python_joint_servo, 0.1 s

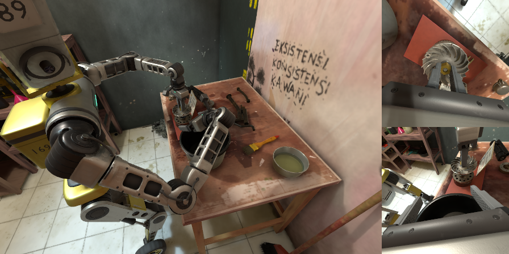R joints 41 26 -31 91 -83 93 -63, 427 -51 966, -26 79 -55, 95 31 0, 110. L joints 78 36 -84 97 -100 90 -109, 455 139 912, 0 0 -100, -17 99 0, 21. Torso joints 417. Base. Camera 212 -584 1474, 26 68 -69, 89 -44 -9
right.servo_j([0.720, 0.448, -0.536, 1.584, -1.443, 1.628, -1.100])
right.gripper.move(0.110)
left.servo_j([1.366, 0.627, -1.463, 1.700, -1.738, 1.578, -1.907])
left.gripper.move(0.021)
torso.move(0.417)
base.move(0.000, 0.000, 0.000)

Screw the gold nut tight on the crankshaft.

left.servo_j([1.381, 0.629, -1.483, 1.701, -1.727, 1.566, -2.376])
left.gripper.move(0.000)
